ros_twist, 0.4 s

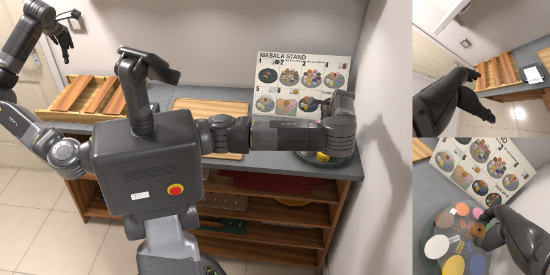R 234 -712 127, -2 1 -100, 93 -36 -3, 32, tips 15 22 124, 24 70 125, 6 69 125, -10 43 57, -22 42 52. L 493 242 466, 1 0 -100, -100 2 -1, 96, tips 15 12 123, 21 -106 124, 4 -106 125, -13 -107 122, -28 -104 102. Base. Camera -759 -54 1053, 74 -12 -66, -20 -98 -5

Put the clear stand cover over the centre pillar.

right_twist: {linear: {x: 0.000, y: -0.003, z: -0.007}, angular: {x: 0.01, y: -0.02, z: 0.00}}
right_gripper: {position: 0.017}
right_thumb: {thumb_x: -0.002, thumb_y: -0.004, thumb_z: 0.001}
right_index: {index_x: -0.001, index_y: 0.005, index_z: 0.000}
right_middle: {middle_x: 0.000, middle_y: 0.000, middle_z: 0.000}
right_ring: {ring_x: 0.000, ring_y: -0.003, ring_z: 0.003}
right_little: {little_x: 0.002, little_y: -0.002, little_z: 0.002}
left_twist: {linear: {x: 0.000, y: 0.000, z: 0.000}, angular: {x: 0.00, y: 0.00, z: 0.00}}
left_gripper: {position: 0.096}
left_thumb: {thumb_x: 0.000, thumb_y: 0.000, thumb_z: 0.000}
left_index: {index_x: 0.000, index_y: 0.000, index_z: 0.000}
left_middle: {middle_x: 0.000, middle_y: 0.000, middle_z: 0.000}
left_ring: {ring_x: 0.000, ring_y: 0.000, ring_z: 0.000}
left_little: {little_x: 0.000, little_y: 0.000, little_z: 0.000}
cmd_vel: {linear: {x: 0.000, y: 0.000}, angular: {z: 0.000}}
